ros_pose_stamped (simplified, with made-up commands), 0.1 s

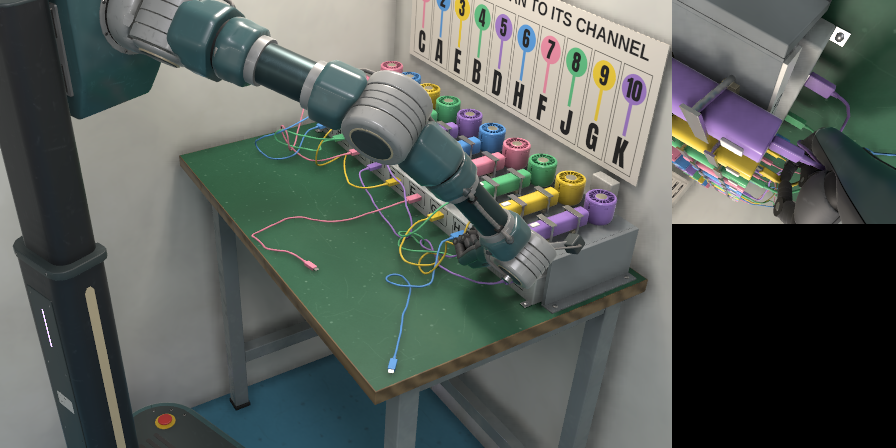R 425 -482 120, 56 81 21, 12 17 -98, 0, tips 16 41 107, 19 54 109, 7 45 63, -10 44 55, -22 42 51. Base. Camera -645 -1069 892, 64 54 -55, 65 -76 0
pose: {position: {x: 0.4249, y: -0.4819, z: 0.1203}, orientation: {x: -0.601, y: 0.187, z: -0.232, w: 0.742}}
gripper: {position: 0.0000}
thumb: {thumb_x: 0.0162, thumb_y: 0.0410, thumb_z: 0.1068}
index: {index_x: 0.0186, index_y: 0.0541, index_z: 0.1091}
middle: {middle_x: 0.0069, middle_y: 0.0453, middle_z: 0.0626}
ring: {ring_x: -0.0102, ring_y: 0.0435, ring_z: 0.0553}
little: {little_x: -0.0223, little_y: 0.0421, little_z: 0.0507}
base: {forward: 0.0000, left: 0.0000, turn_left: 0.000}

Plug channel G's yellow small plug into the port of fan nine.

pose: {position: {x: 0.4276, y: -0.4833, z: 0.1214}, orientation: {x: -0.600, y: 0.187, z: -0.231, w: 0.742}}
thumb: {thumb_x: 0.0208, thumb_y: 0.0613, thumb_z: 0.0923}
index: {index_x: 0.0232, index_y: 0.0340, index_z: 0.0936}
middle: {middle_x: 0.0069, middle_y: 0.0453, middle_z: 0.0627}
ring: {ring_x: -0.0103, ring_y: 0.0436, ring_z: 0.0551}
little: {little_x: -0.0216, little_y: 0.0421, little_z: 0.0507}
